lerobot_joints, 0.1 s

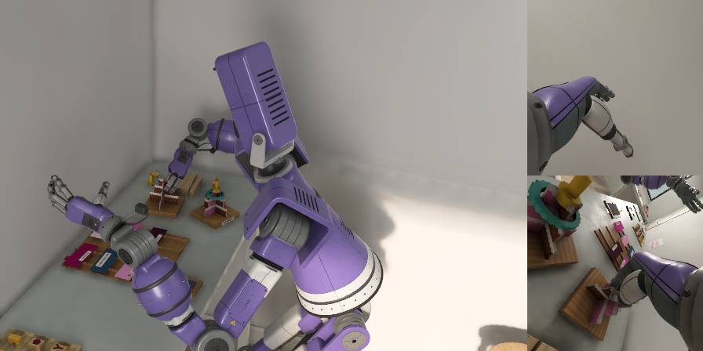R joints -9 64 43 99 110 -75 -103, 379 -456 77, 42 -4 -91, 14 99 2, 0, tips 12 40 124, 22 53 124, 4 52 125, -10 43 56. L joints 57 27 2 122 63 -42 74, 549 133 413, 28 -95 17, -93 -31 -22, 96, tips 15 12 123, 21 -106 124, 4 -106 125, -13 -107 122. Torso joints 406. Base. Camera 255 1474 1166, -9 -88 -47, -100 5 8
{"right_j1.pos": -9.0, "right_j2.pos": 64.0, "right_j3.pos": 42.7, "right_j4.pos": 98.8, "right_j5.pos": 110.4, "right_j6.pos": -74.9, "right_j7.pos": -102.6, "right_grip.pos": 0, "right_thumb_x.pos": 12.4, "right_thumb_y.pos": 40.2, "right_thumb_z.pos": 123.7, "right_index_x.pos": 21.8, "right_index_y.pos": 52.7, "right_index_z.pos": 124.3, "right_middle_x.pos": 3.8, "right_middle_y.pos": 52.0, "right_middle_z.pos": 125.2, "right_ring_x.pos": -10.0, "right_ring_y.pos": 43.4, "right_ring_z.pos": 55.8, "left_j1.pos": 56.6, "left_j2.pos": 26.8, "left_j3.pos": 1.5, "left_j4.pos": 121.6, "left_j5.pos": 63.0, "left_j6.pos": -41.7, "left_j7.pos": 74.1, "left_grip.pos": 100, "left_thumb_x.pos": 15.0, "left_thumb_y.pos": 12.0, "left_thumb_z.pos": 123.1, "left_index_x.pos": 21.1, "left_index_y.pos": -105.6, "left_index_z.pos": 124.2, "left_middle_x.pos": 4.0, "left_middle_y.pos": -106.2, "left_middle_z.pos": 125.3, "left_ring_x.pos": -12.6, "left_ring_y.pos": -106.9, "left_ring_z.pos": 121.5, "t1.pos": 406.2, "forward.pos": 0.0, "left.pos": 0.0, "turn_left.pos": 0.0}

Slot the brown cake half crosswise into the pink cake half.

{"right_j1.pos": -8.8, "right_j2.pos": 64.2, "right_j3.pos": 42.2, "right_j4.pos": 98.5, "right_j5.pos": 110.6, "right_j6.pos": -75.2, "right_j7.pos": -103.3, "right_grip.pos": 0, "right_thumb_x.pos": 14.6, "right_thumb_y.pos": 65.5, "right_thumb_z.pos": 111.9, "right_index_x.pos": 20.3, "right_index_y.pos": 41.1, "right_index_z.pos": 119.0, "right_middle_x.pos": 4.7, "right_middle_y.pos": 39.7, "right_middle_z.pos": 118.7, "right_ring_x.pos": -10.0, "right_ring_y.pos": 43.5, "right_ring_z.pos": 55.7, "left_j1.pos": 56.6, "left_j2.pos": 26.8, "left_j3.pos": 1.5, "left_j4.pos": 121.5, "left_j5.pos": 63.0, "left_j6.pos": -41.7, "left_j7.pos": 74.1, "left_grip.pos": 100, "left_thumb_x.pos": 15.0, "left_thumb_y.pos": 12.0, "left_thumb_z.pos": 123.1, "left_index_x.pos": 21.1, "left_index_y.pos": -105.6, "left_index_z.pos": 124.2, "left_middle_x.pos": 4.0, "left_middle_y.pos": -106.2, "left_middle_z.pos": 125.3, "left_ring_x.pos": -12.6, "left_ring_y.pos": -106.9, "left_ring_z.pos": 121.5, "t1.pos": 406.1, "forward.pos": 0.0, "left.pos": -0.1, "turn_left.pos": 0.0}
